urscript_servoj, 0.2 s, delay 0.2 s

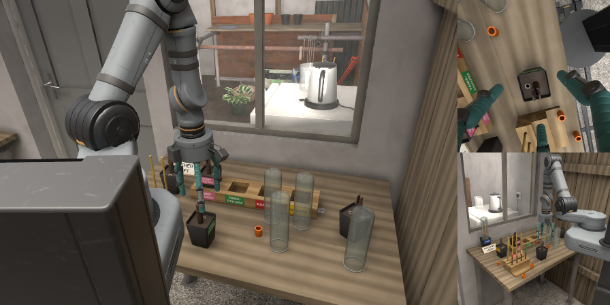R joints -19 54 34 145 -17 1 -120, 395 -80 174, 0 -1 -100, -98 -20 0, 100. Torso joints 885. Base. Camera -339 -234 723, 87 8 -48, 6 -100 -5
servoj([-0.3343, 0.9419, 0.5873, 2.5378, -0.2973, 0.0154, -2.0895])
rq_move(56)
set_torso([0.885])
set_base([0.000, 0.000, 0.0000])

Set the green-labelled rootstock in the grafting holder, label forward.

servoj([-0.4142, 1.0443, 0.6361, 2.4891, -0.3222, 0.0158, -2.0867])
set_base([0.000, 0.000, -0.0001])
